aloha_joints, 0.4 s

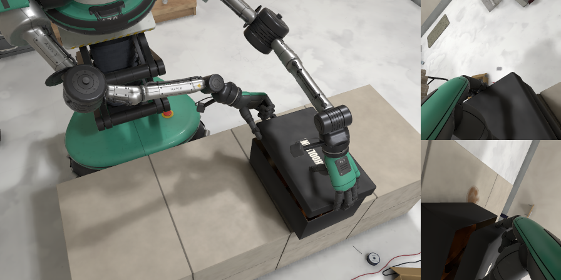R joints 85 -16 -103 70 17 -33 -31, 478 346 178, 81 33 -49, -51 81 -29, 76, tips 15 -12 123, 15 114 120, 6 44 74, -10 40 66, -22 39 60. L joints 75 38 -36 59 41 -69 11, 719 387 179, -25 6 -97, -96 -11 24, 96, tips 15 12 123, 21 -104 124, 4 -106 125, -13 -107 122, -28 -104 102. Torso joints 24. Camera 1048 -70 985, -57 23 -78, 38 92 0
[1.310, 0.655, -0.636, 1.026, 0.718, -1.198, 0.192, 1.00, 0.015, 0.012, 0.123, 0.021, -0.104, 0.124, 0.004, -0.106, 0.125, -0.013, -0.107, 0.122, -0.028, -0.104, 0.102, 1.483, -0.280, -1.797, 1.213, 0.295, -0.573, -0.540, 0.80, 0.015, -0.012, 0.123, 0.015, 0.114, 0.120, 0.006, 0.044, 0.074, -0.010, 0.040, 0.066, -0.022, 0.039, 0.060, 0.024]

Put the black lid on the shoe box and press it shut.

[1.249, 0.700, -0.676, 1.206, 0.598, -1.255, 0.352, 0.91, 0.015, 0.012, 0.123, 0.020, -0.091, 0.127, 0.004, -0.099, 0.127, -0.013, -0.099, 0.123, -0.028, -0.104, 0.102, 1.264, -0.148, -1.656, 1.288, -0.033, -0.493, -0.544, 0.64, 0.015, -0.012, 0.123, 0.013, 0.091, 0.127, 0.006, 0.044, 0.074, -0.010, 0.040, 0.066, -0.021, 0.039, 0.061, 0.024]
